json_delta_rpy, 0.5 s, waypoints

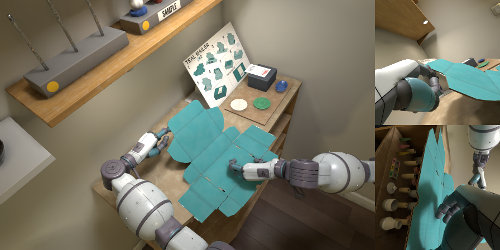R 655 -36 883, 67 -43 -60, 58 81 7, 70, tips 22 13 153, 30 103 154, 6 103 154. L 947 149 955, 13 -62 -77, -21 74 -63, 0, tips 44 -96 117, 40 -136 150, 7 -50 80. Base. Camera 381 412 1722, 54 -39 -74, -70 -70 -14

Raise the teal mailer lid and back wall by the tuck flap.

{"right": {"position": {"x": -1.0, "y": 0.3, "z": -6.2}, "rotation": {"roll": -0.9, "pitch": 0.9, "yaw": 0.4}, "thumb": {"thumb_x": -1.1, "thumb_y": 0.3, "thumb_z": 1.2}, "index": {"index_x": 4.3, "index_y": 1.6, "index_z": 0.3}, "middle": {"middle_x": 0.0, "middle_y": -0.1, "middle_z": 0.0}}, "left": {"position": {"x": -81.8, "y": -11.3, "z": 71.4}, "rotation": {"roll": 5.1, "pitch": 0.1, "yaw": -8.9}, "thumb": {"thumb_x": -0.1, "thumb_y": 0.0, "thumb_z": 0.0}, "index": {"index_x": 0.7, "index_y": -0.8, "index_z": 0.2}, "middle": {"middle_x": 0.0, "middle_y": 0.4, "middle_z": 0.1}}, "base": {"forward": 0.1, "left": -0.3, "turn_left": 0.0}}
